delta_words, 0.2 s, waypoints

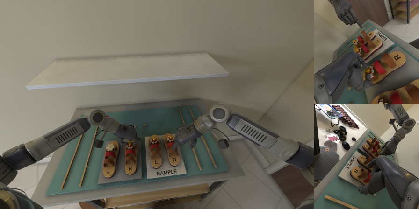R 119 530 277, 0 100 0, -99 0 -12, 43, tips 15 7 125, 15 87 125, 7 43 74, -10 40 66, -22 39 59. L -137 581 323, 0 100 0, -100 0 -9, 13, tips 17 -27 107, 17 -67 108, 6 -44 74, -10 -40 66, -22 -39 59. Base. Camera 668, 0 68 73, 100 0 0

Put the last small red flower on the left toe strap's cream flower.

R right 0 tipaway 0 open 1t500499500m500500500r500500500l500500500 L left 5 up 18 away 6 tipaway 0 open 6t499504500i499496500m500500500r500500500l500500500 B500500500
